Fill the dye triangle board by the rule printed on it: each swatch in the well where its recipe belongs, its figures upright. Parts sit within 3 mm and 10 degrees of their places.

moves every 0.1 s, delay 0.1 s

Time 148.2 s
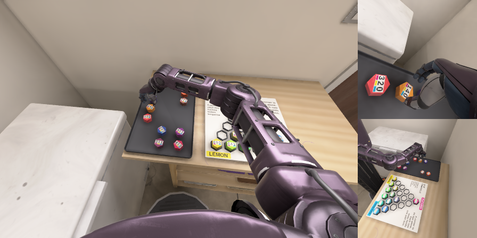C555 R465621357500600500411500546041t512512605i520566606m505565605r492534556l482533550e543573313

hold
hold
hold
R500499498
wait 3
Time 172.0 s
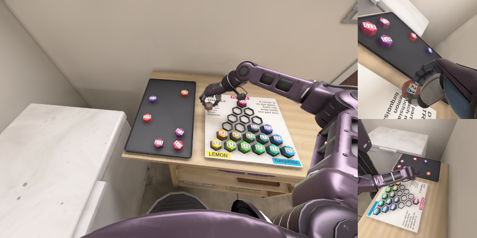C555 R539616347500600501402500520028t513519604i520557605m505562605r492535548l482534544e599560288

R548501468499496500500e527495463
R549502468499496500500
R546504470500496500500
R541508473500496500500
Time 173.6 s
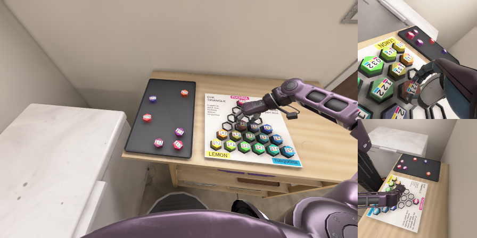C555 R569622329492599487401493510028t513519604i520558605m505562605r492535548l482534543e608561274

R500500502489499506500
R500500501490499505500
R500499501493500504500t499513498m500490497r500501499l500501499
hold
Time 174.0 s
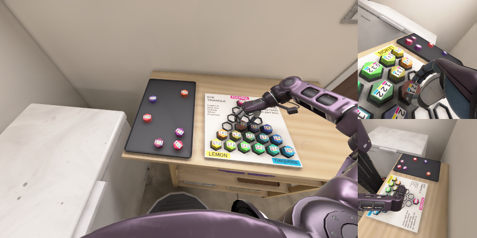C555 R569622329484595473401486510028t513519604i520558605m505562605r492535548l482534543e605563279

R499499499500500500500
hold
hold
R499501499500501500500
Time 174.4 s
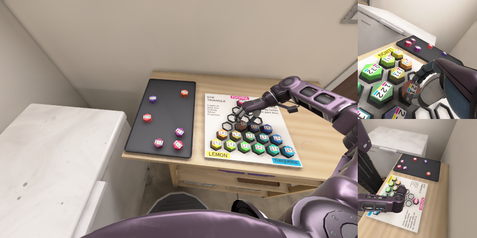C555 R570622329483595472402486511028t512518605i520557605m506562605r492536547l482535543e605563279

R500503499500502500500
R500505499
R500505499
R499506500
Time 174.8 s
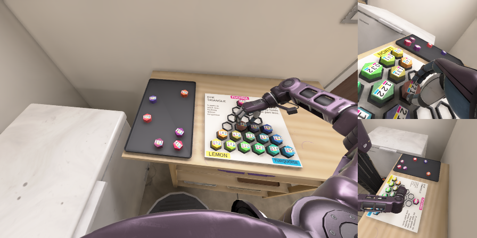C555 R570623329483594472402486512028t512519605i520557605m506562605r492536547l482535543e605564279

R499505500
R499504500
R499501499
hold
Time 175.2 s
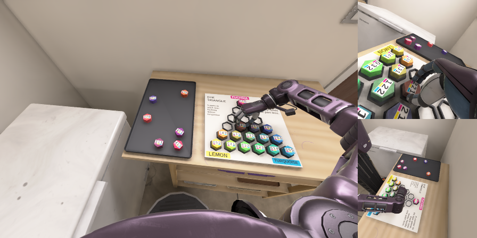C555 R570625329483595472402486512028t512519605i520557605m506562605r492536547l482535543e604565280

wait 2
Rt500507499i500499500m500495499
Rt499500500i500499500m500499500
Rt500498500i500502500m500502500
Rt500496500i500505500m500504500
Rt500494499i500507500m500505499r500500501l500500501
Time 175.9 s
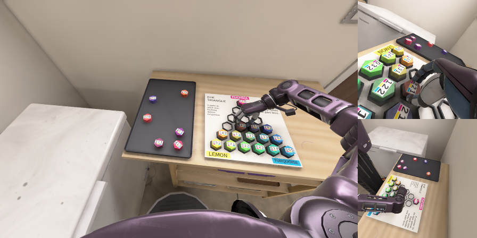C555 R570625329483595472402486512032t512517605i520558605m506564606r492536547l482535543e604565279

Rr500497503l501497503
Rt501498500m499500500r500499505l500499503
Ri500502500r500499503l500498505
R499496500r500500502
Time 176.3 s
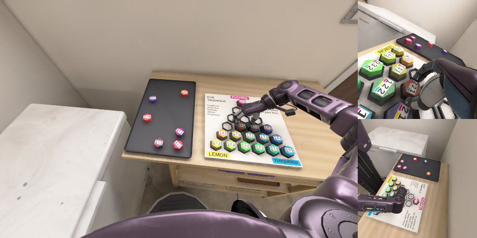C555 R570625329483595472402486512041t512512604i520565605m505567605r492534551l482534545e604565279

R499489500m500499500r500500502l501499503
R499485499503500498500e505489496
R498485498508500495500r500500502l501500501
R498487497512501493500r500500502l500500501
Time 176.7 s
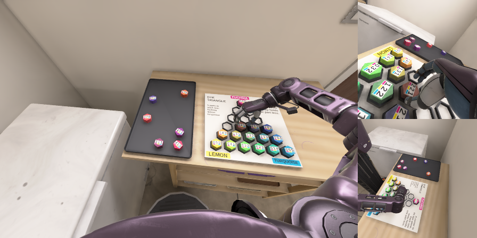C555 R570622329483595473402486512041t513513605i520566605m505566606r492534553l482532549e605563279

R498487497514501492500
R498488497514500491500r500500502
R498488498514500491500
R498491498511500493500
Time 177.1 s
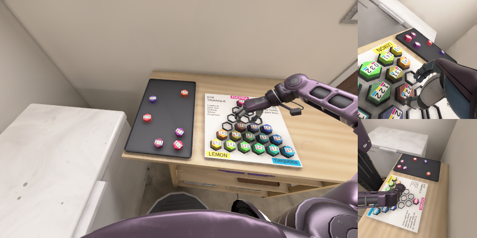C555 R569617329496600493401496511041t513513605i520566605m505566606r492534555l482532550e611557270

R498494499
hold
hold
hold
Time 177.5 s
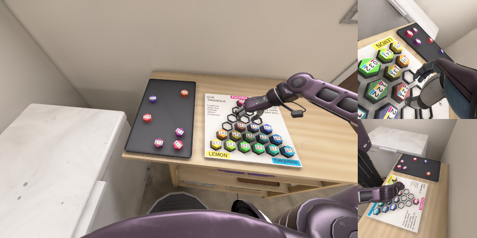C555 R569615329500600500401500511041t513513605i520566605m505566606r492534556l482532550e612557268

hold
hold
R499501499
hold
hold
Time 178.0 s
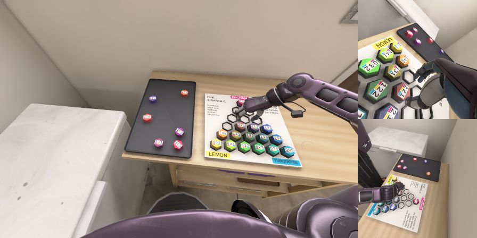C555 R569615329500600500401500511041t513513605i520566605m505566606r492534556l482532550e612557268

hold
R495499504500503500500
R489499508500506500500
R482499515500510500500
R476500519500513500500
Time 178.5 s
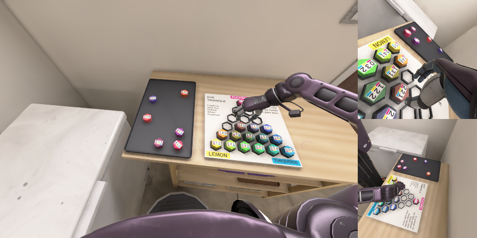C555 R567615331500600500401500516041t513513605i520566605m505566606r492534556l482532550e610557270

R471500524500516500500
R467500527500519500500
R465500529501520500500
R465502529501520500500e485500525
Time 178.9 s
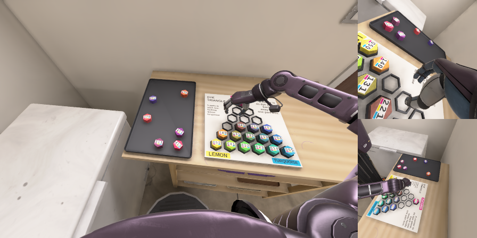C555 R556615341500600499408500538041t513513605i520566605m505566606r492534556l482532550e606558278

R464503530501521500500e482497528
R464503530501521500500
R465503530501521500500
R465503529500521500500
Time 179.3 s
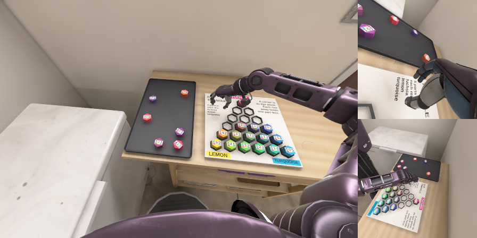C555 R542616353500600500421500562041t513513605i520566605m505566606r492534556l482532550e598557289

R465503530500521500500
R465504530501520500500
R465504530501520499500
R464503529501521499500
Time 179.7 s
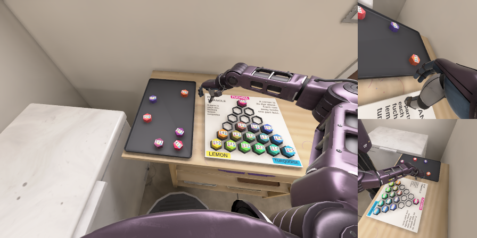C555 R529618365500600499441500581041t513513605i520566605m505566606r492534556l482532550e586558301

R465502529501521499500
R466501528501520500500
R469502526501519500500
R473503522501516499500
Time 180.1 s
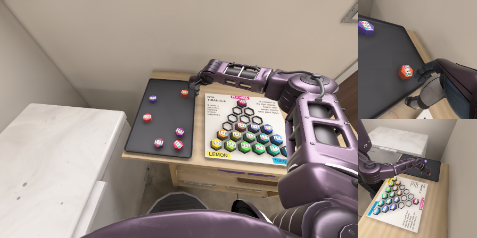C555 R515619376500600499466500594041t513513605i520566605m505566606r492534556l482532550e570560310

R480505516501512499500
R487505511501508500500
R494504505
R498501501500502500500
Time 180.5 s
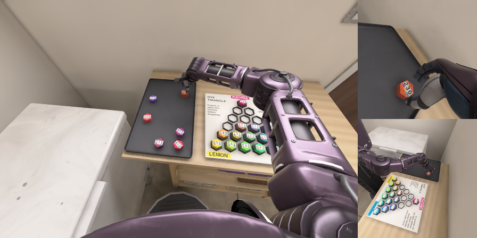C555 R509621382500600500480500598041t513513605i520566605m505566606r492534556l482532550e561562313

hold
R499499499
hold
R499502500501499499500
R500508500501497499500
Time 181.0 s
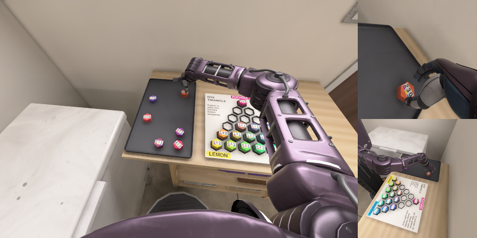C555 R508621382500600500481500598041t513513605i520566605m505566606r492534556l482532550e560563313

R500513499500497500500e498504500
R500516499
R499514499
R499511499
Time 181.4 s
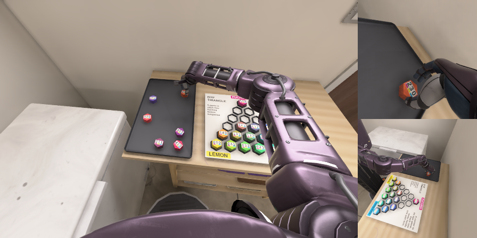C555 R508626383500600500478500598041t513513605i520566605m505566606r492534556l482532550e559564313

R499506499
hold
hold
hold
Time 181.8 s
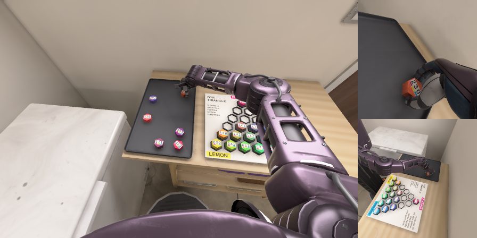C555 R508629383500600500478500598041t513513605i520566605m505566606r492534556l482532550e558566312

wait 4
Rt500512500i500489501m500488500
Rt500504499i500498500m500497499r500500499
Rt500504500i500497500m500496500r499500500
Rt500505499i500498499m500498499
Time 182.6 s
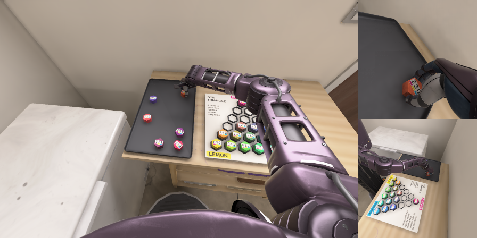C555 R508629383500600500478500598034t513516605i520562605m505562605r492534555l482532550e558566312

Rt501510498i499495499m500494498r500500498l500501499
Rt501515497i499493499m500492498l501500498
R499494499r500500497l501500498
R499486499l501500498
